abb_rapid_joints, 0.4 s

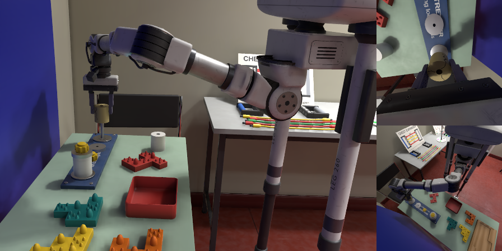R joints -1 111 102 82 67 82 -158, 692 -371 120, 0 0 -100, 99 -15 0, 49. Torso joints 535. Base. Camera 723 830 477, -26 -91 -32, -96 26 5
MoveAbsJ [-1.0,111.4,101.9,81.8,67.1,81.9,-158.3], vmax, fine, tool0;
g_MoveTo 49.4;
Set_torso [535.0];
Set_base [0.0,0.0,0.0];

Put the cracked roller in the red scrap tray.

MoveAbsJ [-12.3,113.0,93.3,92.3,67.3,86.0,-159.9], vmax, fine, tool0;
g_MoveTo 39.4;
Set_torso [533.9];
Set_base [0.0,0.1,0.0];
